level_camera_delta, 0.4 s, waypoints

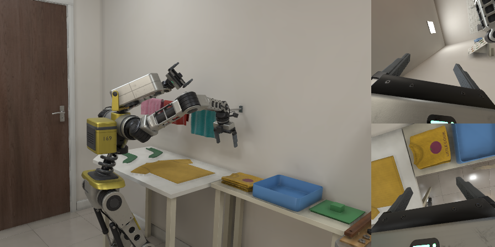R 236 376 1745, 22 95 21, 69 0 -73, 110. L -10 11 1893, 50 -43 -75, 68 74 3, 110. Base. Camera 649, 1 16 99, 100 -4 0

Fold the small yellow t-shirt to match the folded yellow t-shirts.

R500500500 L535583600413506602500 B500500500
